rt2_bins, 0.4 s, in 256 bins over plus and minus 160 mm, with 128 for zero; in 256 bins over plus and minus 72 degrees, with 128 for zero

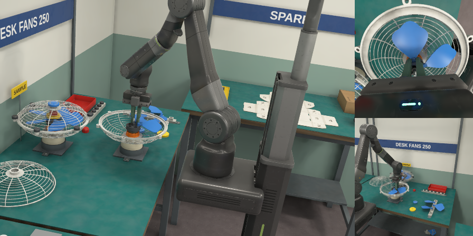R 406 -200 139, 0 6 -100, -100 2 0, 11. Base. Camera 60 1419 865, 10 -92 -39, -98 -15 12

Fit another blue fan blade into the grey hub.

0 128 128 128 128 128 128 195 128 128 128
